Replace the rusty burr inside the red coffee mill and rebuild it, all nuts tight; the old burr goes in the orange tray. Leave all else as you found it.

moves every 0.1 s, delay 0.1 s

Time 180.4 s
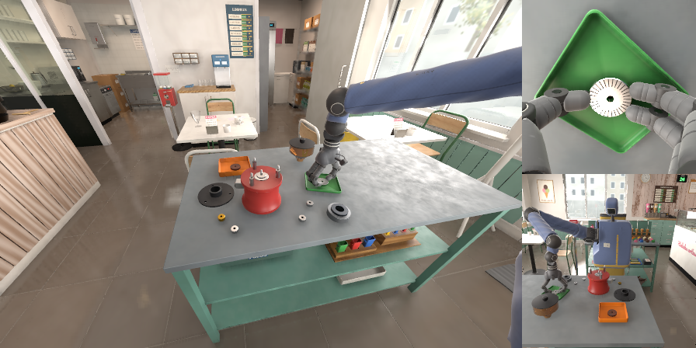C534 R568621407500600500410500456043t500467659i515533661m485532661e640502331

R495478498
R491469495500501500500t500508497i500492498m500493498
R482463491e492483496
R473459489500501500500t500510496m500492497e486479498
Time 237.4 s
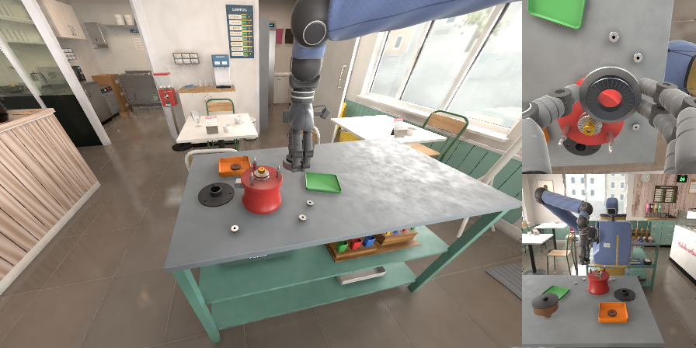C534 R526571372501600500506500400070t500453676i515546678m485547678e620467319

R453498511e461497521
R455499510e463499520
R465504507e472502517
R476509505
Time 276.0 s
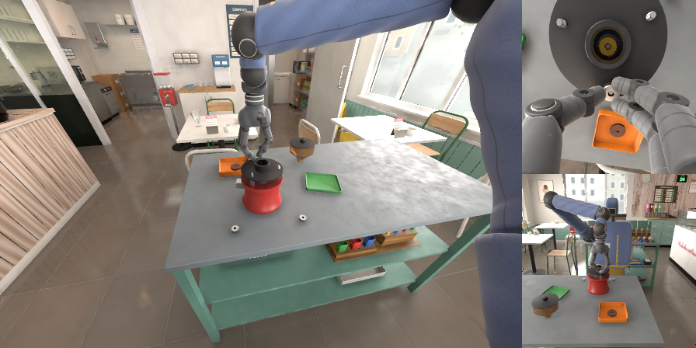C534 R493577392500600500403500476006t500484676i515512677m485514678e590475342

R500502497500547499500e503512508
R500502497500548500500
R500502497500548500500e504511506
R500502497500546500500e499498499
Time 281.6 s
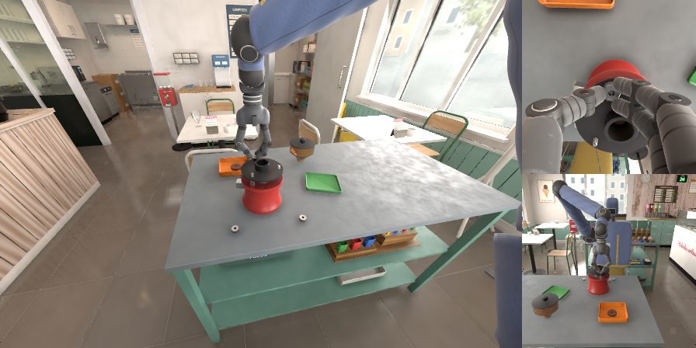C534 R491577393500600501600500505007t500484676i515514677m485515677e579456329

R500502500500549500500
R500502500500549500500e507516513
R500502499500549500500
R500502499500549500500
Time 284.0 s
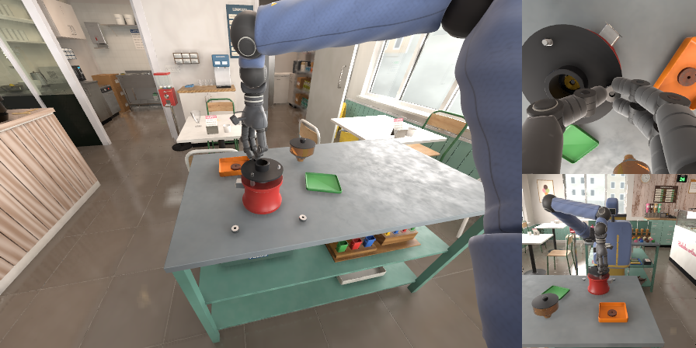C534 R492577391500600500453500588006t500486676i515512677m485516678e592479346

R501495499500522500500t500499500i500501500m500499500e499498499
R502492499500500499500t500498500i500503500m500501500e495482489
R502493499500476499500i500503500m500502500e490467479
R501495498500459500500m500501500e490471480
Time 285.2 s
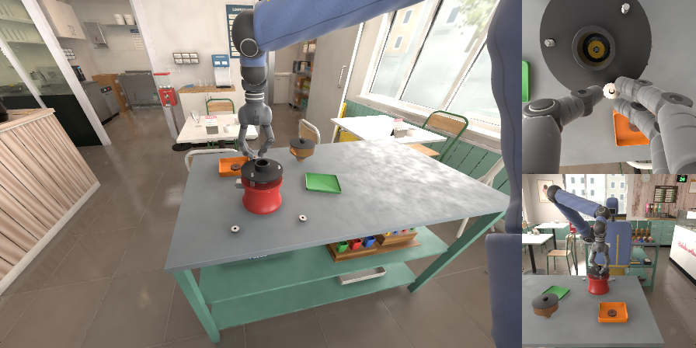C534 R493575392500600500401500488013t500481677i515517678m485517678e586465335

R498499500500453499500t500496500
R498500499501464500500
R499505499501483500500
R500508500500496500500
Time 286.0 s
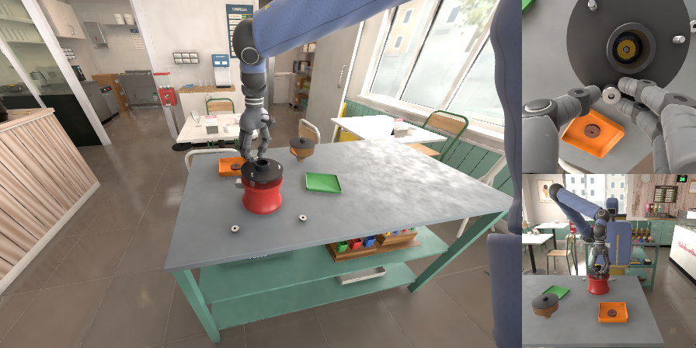C534 R493579393500600500425500434018t500479677i515520678m485520678e583461333

Rt500500499i500495500m500501500
Rt500505498i500497499m500496499
Rt500515494i500491496m500489496
Rt500523490i500486493m500482493
Rt500518492i500489495m500485494
Rt500518492i500490496m500484494
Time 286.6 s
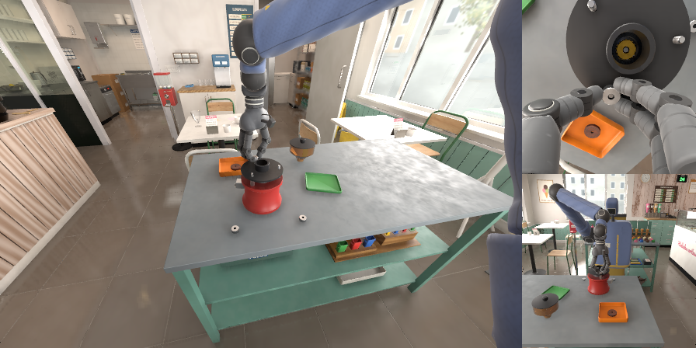C534 R493579393500600500425500434012t500482676i515514677m485518678e583462333

Rt500520491i500489496m500482493
Rt500523490i500487495m500480492
Rt500524489i500486495
hold
R499498499500507500500m500479492e499501501
R499498498500519500500
R499498498500527500500
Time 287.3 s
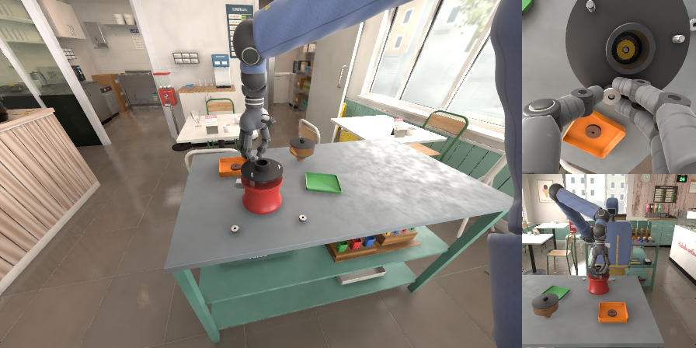C534 R493579393500600500422500437011t500482676i515513677m485518678e583461333

R499499499500529500500
R499499499500530500500i500490495m500477490e502508507
R498499500500530499500
R499499499500497500500
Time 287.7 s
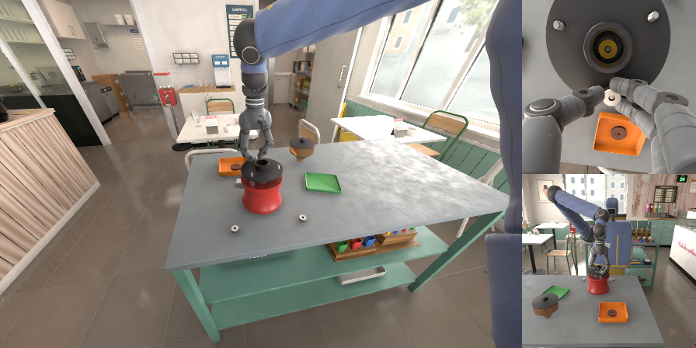C534 R493579392499600500403499474008t500484676i515510676m485519678e585465336

Ri500493497m500476490
Rm500479491
hold
hold
R497499500500509499500
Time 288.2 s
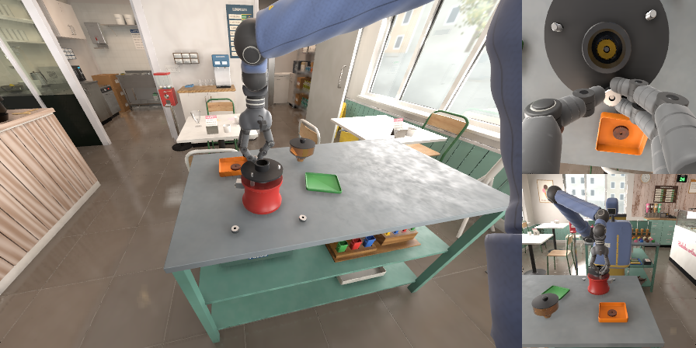C534 R493579392499600500404499472008t500484676i515510676m485519678e586465336

R497499500500517499500
R497499500500520499500m500476490e499505505
R497499500500520500500
R499499500500492500500
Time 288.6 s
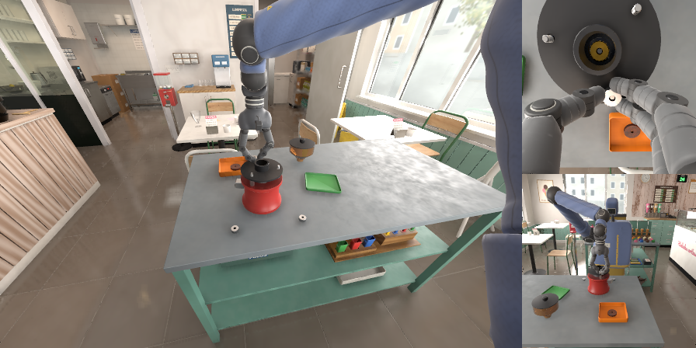C534 R493579392500600500400500492008t500484676i515510676m485520678e586466337

hold
hold
hold
hold
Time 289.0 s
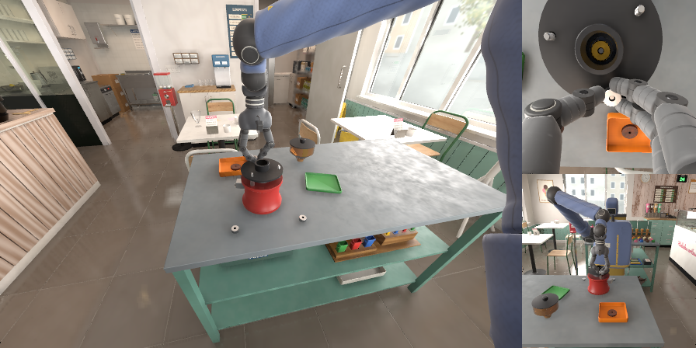C534 R493579392500600500401500485008t500484676i515510676m485519678e586466337

R499499499
hold
Rt500521490m500477491
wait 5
Rt500515493i500496498m500483494
Rt500504498i500499499m500495498
Rt500499500i500501500m500501500
Rt500498500i500502500m500502500
R499499499t500497500i500503500m500503500
Rt500496500i500504500m500504500
Ri500505500
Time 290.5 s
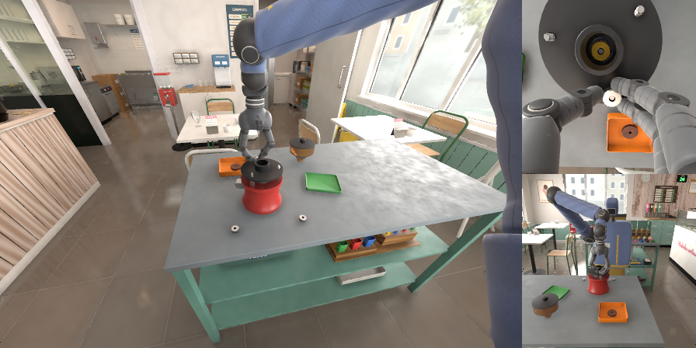C534 R493579392500600500401500485014t500481676i515512676m485522678e587466337

Rm500503500
R499497499i500503500m500503500
R499492499i500502500
R499485499t500498500i500505501m500499500
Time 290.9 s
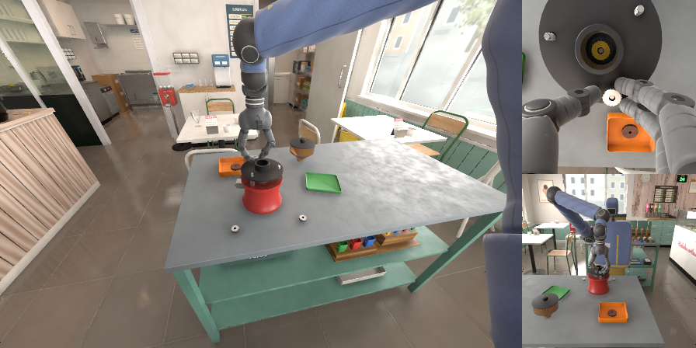C534 R493579392500600500401500485020t500478676i515516676m485525678e586466337

R499478497i500505501m500497500
R497476492500497500500t500498500i500505501m500497500
R493482482501491500500i500503501e498488489
R489489470500486499500t500499501i500502501
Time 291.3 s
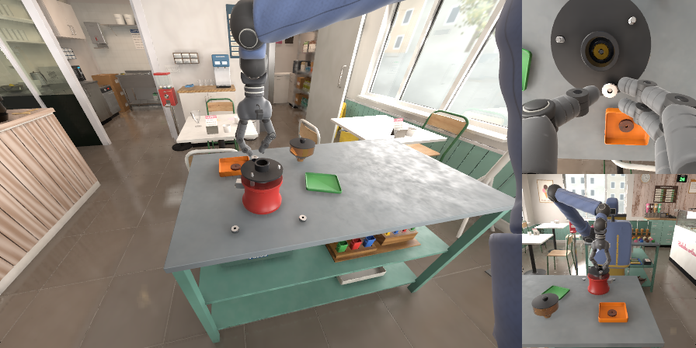C534 R493571390500600500401500483024t500477676i515521677m485524678e587463333

R486494459500481499500
R483499452500477500500
R483500450499476501500i500501500e501492491
R482500450499476500500
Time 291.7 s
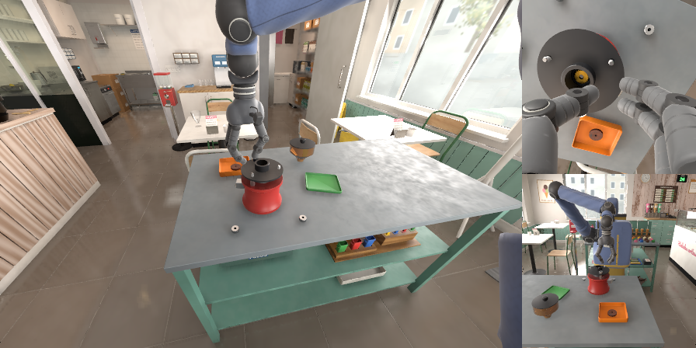C534 R486569371500600501412501452025t500475677i515523678m485524678e586458328

R482503451499476500500
R484509456499477500500e496498498
R488518467499477501500e495502503
R491526476499476501500
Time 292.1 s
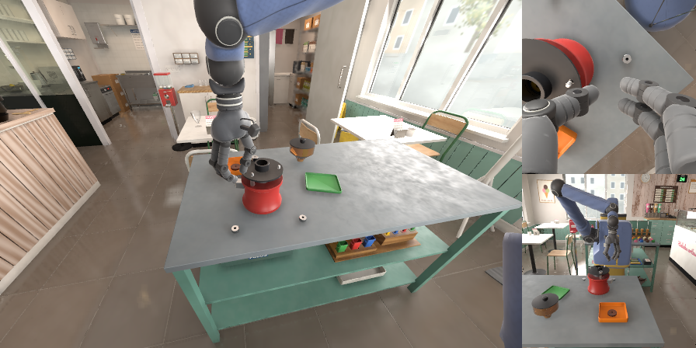C534 R479572352501600501435501424026t500475677i515524678m485524678e584454325

R494537482499476500500
R495546484499476500500e488516521
R495548488500477500500e487518522
R496547489500477501500e486519522
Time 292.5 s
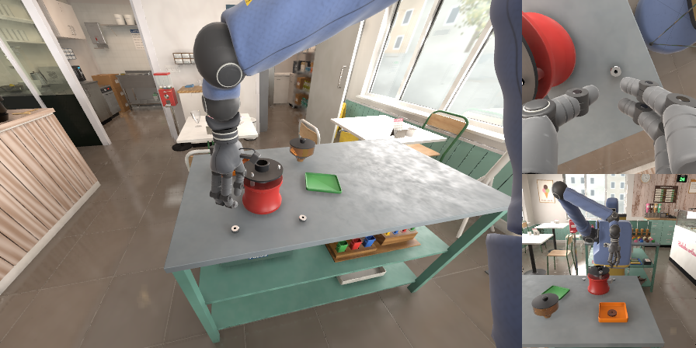C534 R477590345501600500467500406026t500475677i515524678m485524678e578458331

R497541492500477501500
R499533496500479500500
R499523497500485500500
R499514498500490500500
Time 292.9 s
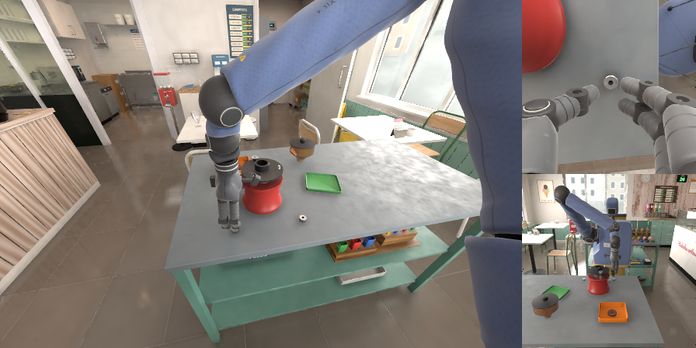C534 R476608342501600500500500400026t500475677i515524678m485524678e572465340

R500505499
hold
hold
R499499499
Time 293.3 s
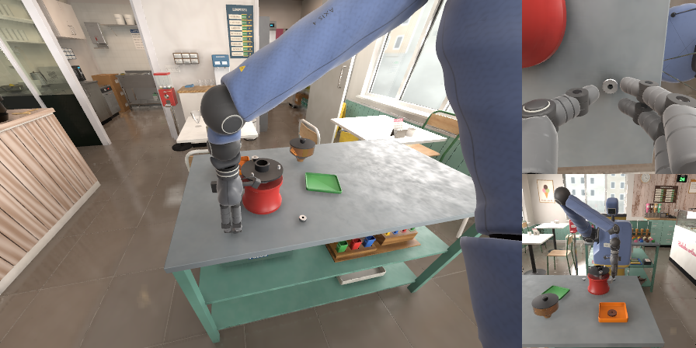C534 R476610342501600500506500400026t500475677i515524678m485524678e570467342

R499504500
R499509500e498505504
R499513500e497507506
R499515500e497510509
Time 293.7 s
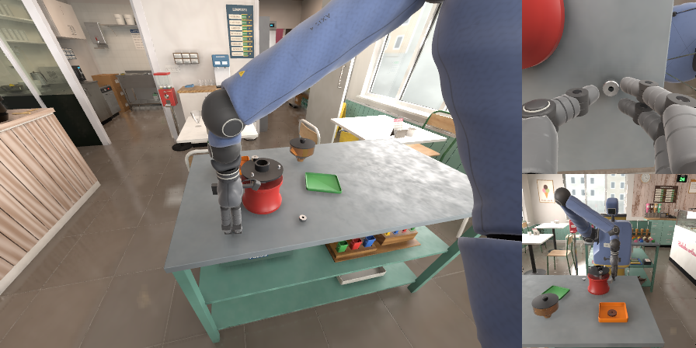C534 R476612342500600500506500400026t500475677i515524678m485524678e569468342

R499513499e497509509
R499508499
R499503499
hold
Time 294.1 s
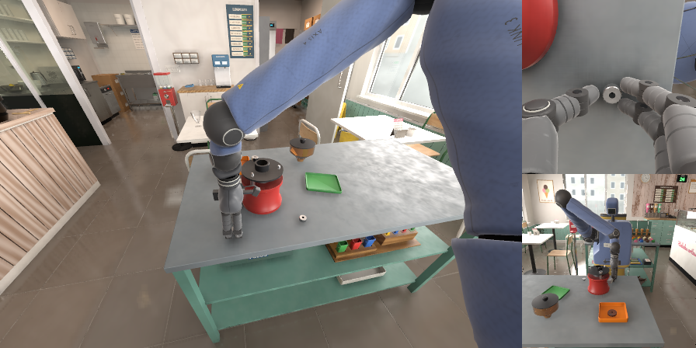C534 R476618343501600500506500400026t500475677i515524678m485524678e567471345

hold
Rt500505500i500496500m500496500
Rt500506500i500489500m500490500
Rt500506500i500490500m500490500
Rt500506500i500495500m500495500
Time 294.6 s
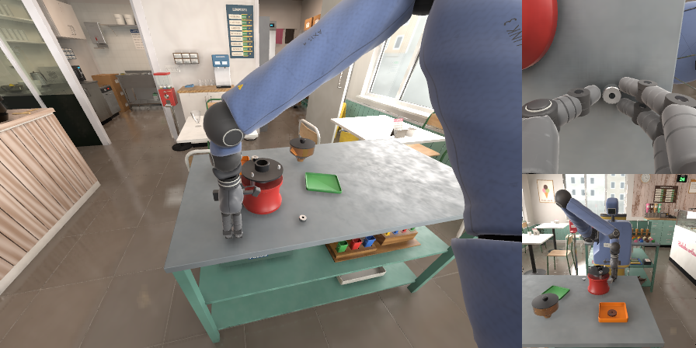C534 R476618343500600500506500400022t500478677i515522678m485522678e567472346

Rt500504498m500499499
Rt500509496i500496498m500495498
Rt500513494i500491496m500490496
Rt500514494i500489495m500488495
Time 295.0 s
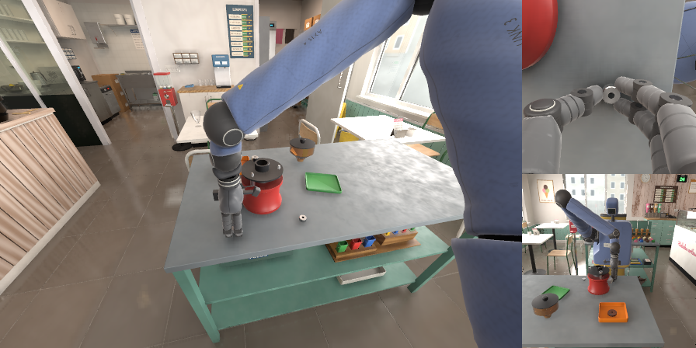C534 R476618343500600500506500400014t500481677i515517679m485517679e567472345

Ri500488495m500488495
Ri500489496
Rt500514495m500489496
hold
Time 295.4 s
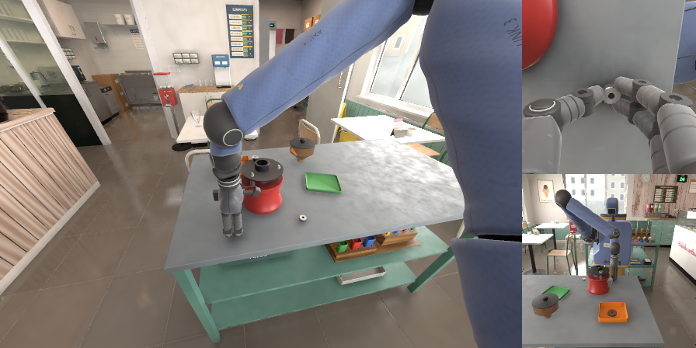C534 R476618343500600500506500400011t500483676i515516678m485516678e567472345

hold
R499493499
R499485499500499501500
R499474499501493501500
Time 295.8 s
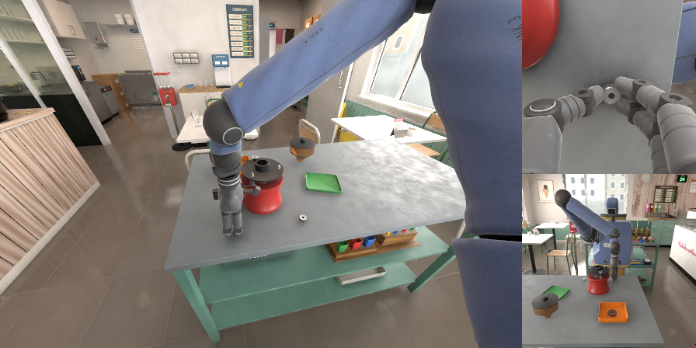C534 R476617342500600500506500400011t500483676i515516678m485516678e568471345

R500464499500486500500e511479480
R500456500500479499500e512474474
R501451502500472499500e515473472
R503450505500469500500e516474471
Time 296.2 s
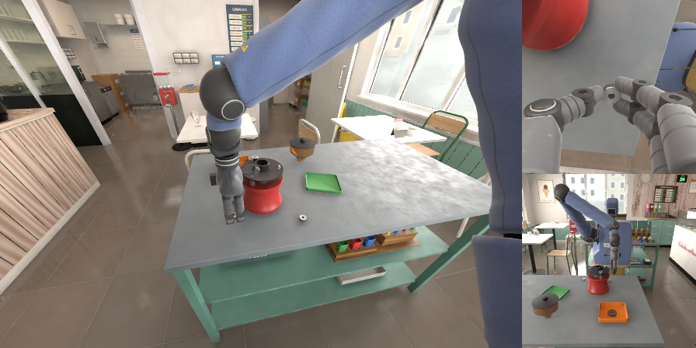C534 R476600343500600500531500405011t500483676i515516678m485516678e573462336

R505451508500468500500e516476470
R506452510500468500500e515479471
R508454512500468499500e513481472
R510462515500468499500e510484476
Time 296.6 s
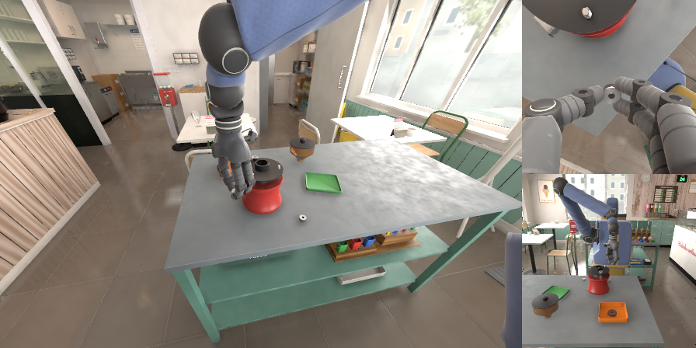C534 R479579347499600500573501431011t500483676i515516678m485516678e580451323

R512473518500469499500e508488481
R516484524501469500500e508494489
R518494527501469500500e513507505
R515503521500474499500e511512513
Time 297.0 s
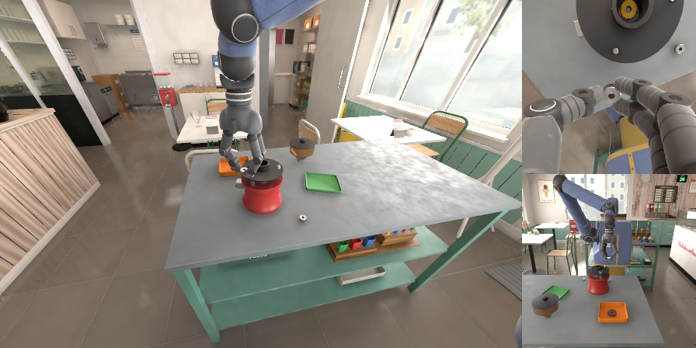C534 R486568357499600500596501473011t500483676i515516678m485516678e585445314

R509510514500480499500e504509510
R503511506501489499500e500505506
R500509500e500503505
Re501502504
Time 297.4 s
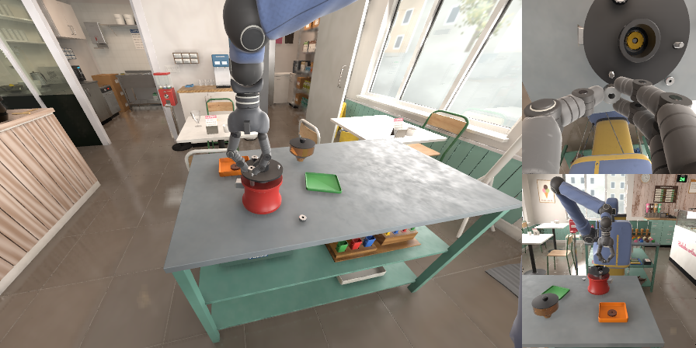C534 R490572362500600500600500497011t500483676i515516678m485516678e587449317

R499501499
hold
R499499499
hold
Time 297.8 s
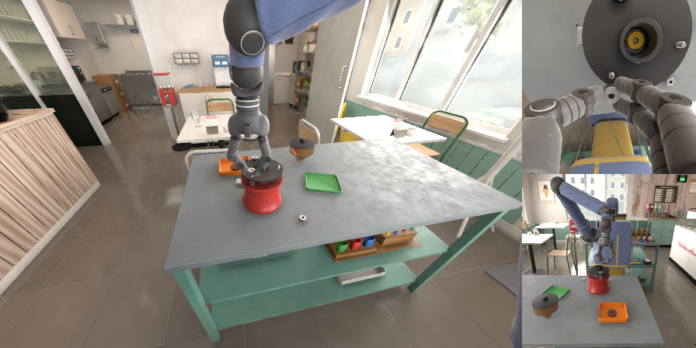C534 R490574362500600500600500497011t500483676i515516678m485516678e587449318

R499499501
R499499503
R499499504
R500499505
R500499505
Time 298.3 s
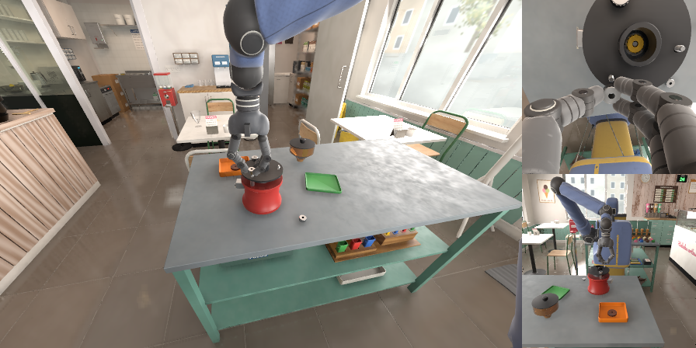C534 R490574364500600500600500497011t500483676i515516678m485516678e586450319

R499498504
R498498504
R499499504
R499501502
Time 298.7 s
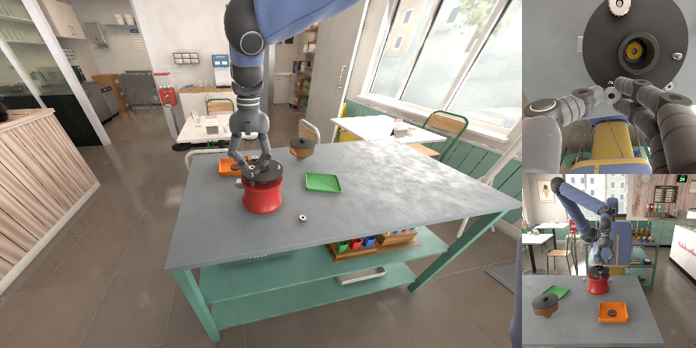C534 R490574366500600500600500497011t500483676i515516678m485516678e586450320

R499503500
R499504499
R499503498
R499503498
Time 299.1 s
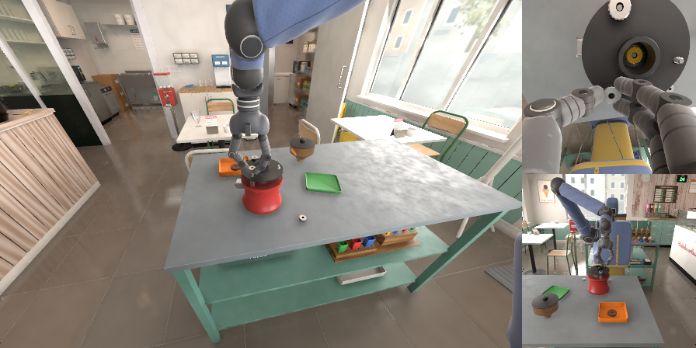C534 R490575367500600500600500497011t500483676i515516678m485516678e585451321

R499503499e500502502
R499503499e500502502
R499504499e501503503
R499504499e501503504
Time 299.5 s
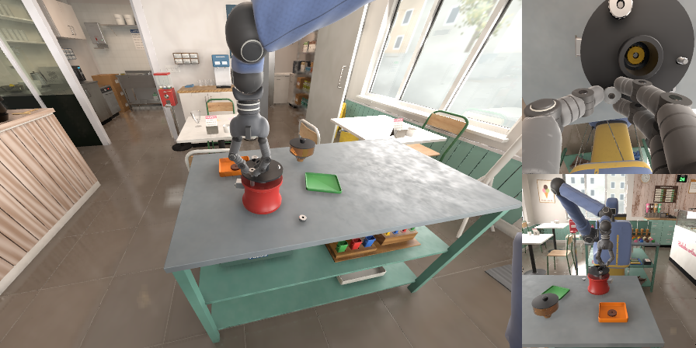C534 R490577367500600500600500497011t500483676i515516678m485516678e585451322

R499503499e501503503
R499498499
hold
hold
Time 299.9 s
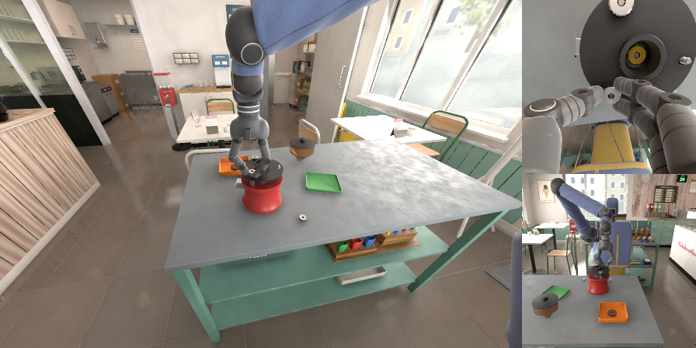C534 R490578367500600500600500497011t500482677i515515678m485516678e585452322

hold
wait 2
R499499500500520501500
R499499500500541501500t500511495i500492497m500490496
R500499500500548500500t500510496m500491497e506511511
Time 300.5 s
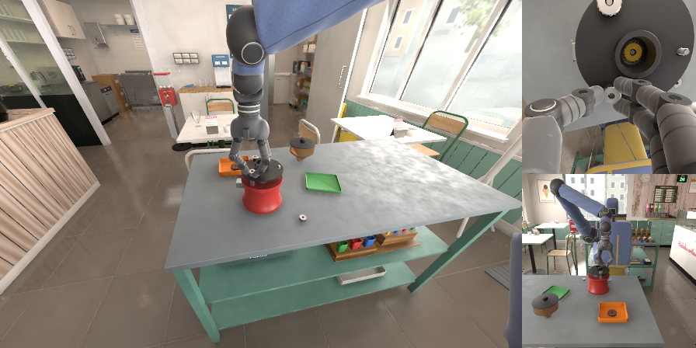C534 R490578367500600500597500476011t500483677i515515678m485516678e586453323

R499499500500548500500i500493497
R499498500500549500500e506511510
R500498500500549500500t500510496
R500498499500548500500i500493498m500491497e505510509
